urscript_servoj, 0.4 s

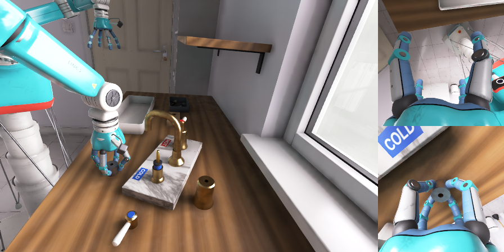R joints 76 125 -118 133 80 -48 -115, 186 -521 22, 0 -1 -100, -72 69 -1, 30, tips 0 -22 123, 21 0 122, 0 21 123, -22 0 123. L joints 108 42 -70 95 -68 98 -11, 412 74 299, 0 0 -100, 0 -100 0, 126, tips 0 73 123, 73 0 123, 0 -73 123, -73 0 123. Torso joints 404. Base. Camera 46 -966 379, 63 64 -44, 74 -67 9
servoj([1.3270, 2.1880, -2.0614, 2.3187, 1.3890, -0.8384, -2.0032]) # right
rq_move(195) # right
set_thumb([0.000, -0.022, 0.123]) # right
set_index([0.021, 0.000, 0.122]) # right
set_middle([0.000, 0.021, 0.123]) # right
set_ring([-0.022, 0.000, 0.123]) # right
servoj([1.8884, 0.7370, -1.2229, 1.6646, -1.1812, 1.7027, -0.1985]) # left
rq_move(0) # left
set_thumb([0.000, 0.073, 0.123]) # left
set_index([0.073, 0.000, 0.123]) # left
set_middle([0.000, -0.073, 0.123]) # left
set_ring([-0.073, 0.000, 0.123]) # left
set_torso([0.404])
set_base([0.000, 0.000, 0.0000])

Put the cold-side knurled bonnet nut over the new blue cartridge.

servoj([1.4082, 2.3122, -1.9195, 2.3070, 1.5748, -1.0406, -2.2061]) # right
rq_move(226) # right
set_thumb([0.000, -0.011, 0.118]) # right
set_index([0.006, 0.000, 0.116]) # right
set_middle([0.000, 0.005, 0.115]) # right
set_ring([-0.006, 0.000, 0.116]) # right
servoj([1.8907, 0.7367, -1.2220, 1.6622, -1.1796, 1.7049, -0.1991]) # left
set_torso([0.403])
set_base([0.000, 0.000, -0.0001])
